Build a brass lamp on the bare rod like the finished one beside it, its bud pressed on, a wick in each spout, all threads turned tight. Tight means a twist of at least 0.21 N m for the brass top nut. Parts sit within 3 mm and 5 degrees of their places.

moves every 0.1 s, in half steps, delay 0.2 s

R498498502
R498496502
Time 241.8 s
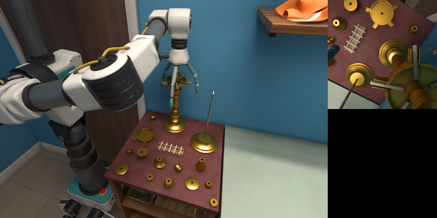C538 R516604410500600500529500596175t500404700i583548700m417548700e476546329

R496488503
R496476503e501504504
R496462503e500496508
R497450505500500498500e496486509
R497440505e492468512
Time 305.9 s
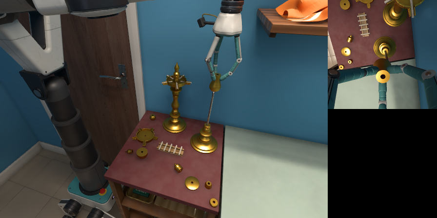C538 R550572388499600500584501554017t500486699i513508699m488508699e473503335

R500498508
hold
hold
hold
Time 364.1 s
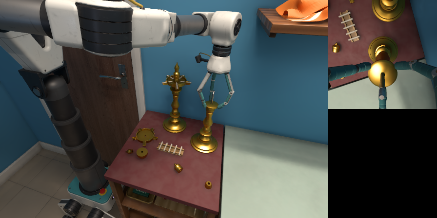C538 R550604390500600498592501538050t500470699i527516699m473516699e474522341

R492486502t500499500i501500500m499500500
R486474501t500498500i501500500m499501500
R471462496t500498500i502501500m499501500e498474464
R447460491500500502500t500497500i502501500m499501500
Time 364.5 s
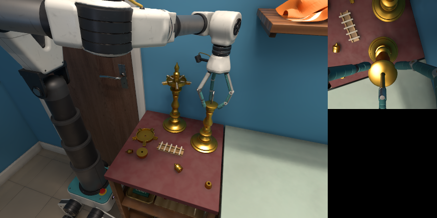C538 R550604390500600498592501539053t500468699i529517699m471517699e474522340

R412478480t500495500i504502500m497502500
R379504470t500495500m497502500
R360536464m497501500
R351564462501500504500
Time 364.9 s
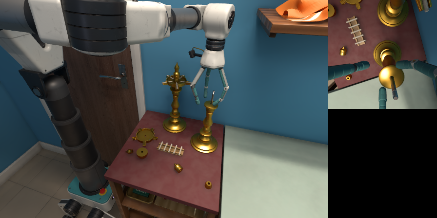C538 R542599389500600498592501538059t500464699i531519699m469518699e473518332

R351586462e451546394
R356602465e450552408
R360610466500500502500
R364616467
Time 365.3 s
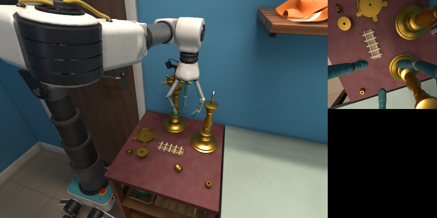C538 R520609382499600499592501538063t500462699i532519699m467519699e466523312

R367618469502500500500
R369618468
R371620470
R377618471502500500500e437568452
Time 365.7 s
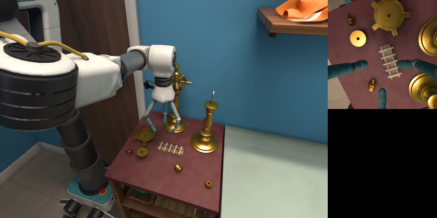C538 R499627376499600499592501538063t500462699i532519699m467519699e458532300

R399606476
R425588483
R455558491
hold
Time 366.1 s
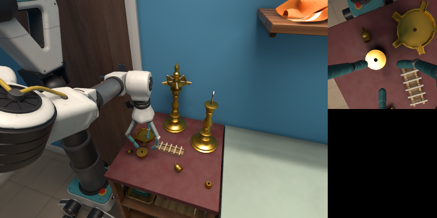C538 R481645372500600500592500538063t500462699i532519699m467519699e448543292

hold
hold
hold
hold
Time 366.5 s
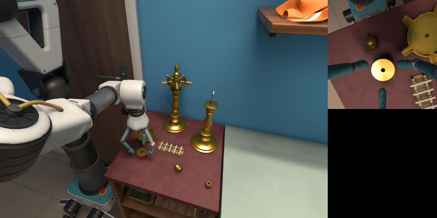C538 R477651371500600500592500538063t500462699i532519699m467519699e445548291

hold
hold
R501498504
hold
hold
R500498502
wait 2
R500510502500500498500t500501500i499499500m502499500
R498522502t500507499i492495499m509495499
R498532502t500501500i498499500m502499500
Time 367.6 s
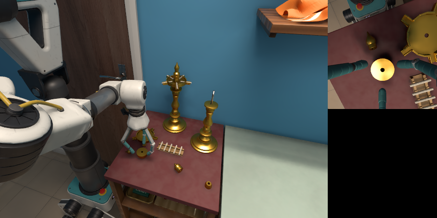C538 R477651371500600500592500539063t500462699i532519699m467519699e445548291

R498532502t500508499i491494498m509495498
R498524502t500498501i504502501m496502501
Rt500498501
hold
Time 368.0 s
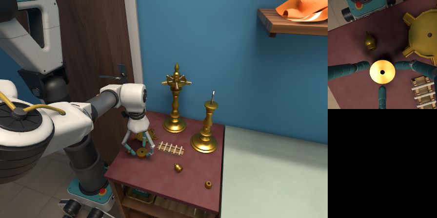C538 R477655371500600500592500539053t500466699i528516699m472516699e445550292

hold
hold
Rt500503500i497499500m503499500
Rt500505500i496498500m505497500
Rt500505500i496498500
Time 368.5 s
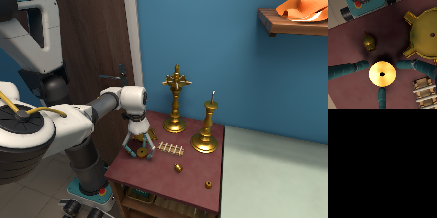C538 R478657371500600500592500539059t500464700i531518700m469518700e444551292

Rt500505500i496497500m504497500
Rt500505500i496497500m505497500
Rt500501500i496497500
Rt500504499i496498499m504498499
Rt500510497i488493496m512493496
